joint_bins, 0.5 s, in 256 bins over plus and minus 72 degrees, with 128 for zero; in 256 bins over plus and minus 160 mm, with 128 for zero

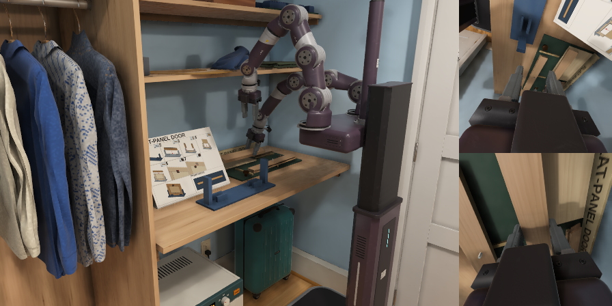R joints -13 73 10 58 -1 22 -79, 627 -60 962, 29 6 -96, 96 4 29, 49. L joints 11 10 4 126 21 35 69, 389 207 1226, 13 -19 -97, 98 15 11, 46. Torso joints 908. Base. Camera -711 1386 1514, 70 -66 -28, -69 -72 -1

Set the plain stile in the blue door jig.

124 106 156 146 132 69 123 107 136 129 127 127 131 132 150 124 127 128 128 128
